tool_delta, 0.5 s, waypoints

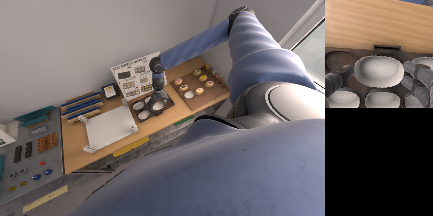R -34 780 471, -3 100 -3, -85 -4 -52, 92, tips 0 -59 176, 15 56 178, -15 56 178. Base. Head -31 60. Camera 858, 0 87 49, 100 0 0

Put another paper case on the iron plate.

R493518501500500500485t500503500i500497500m500499500 B500500500
